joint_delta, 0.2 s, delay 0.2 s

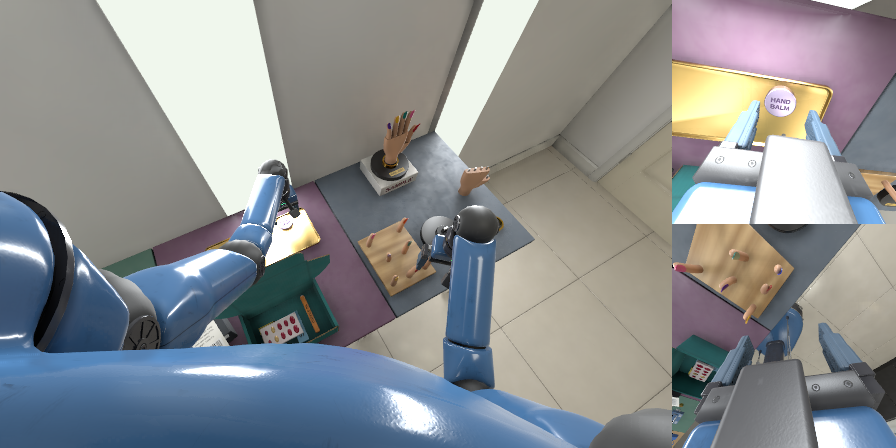R joints -6 1 114 0 -115 6, 425 -177 211, 0 0 -100, 0 -100 0, 94. L joints 10 25 53 0 -78 30, 561 298 59, -1 0 -100, 64 -77 0, 66. Torso joints 834. Base. Camera 94 16 942, 47 11 -88, 23 -97 0

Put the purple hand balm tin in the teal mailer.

R499500500500500501500 L507498489500517505500 B500500500
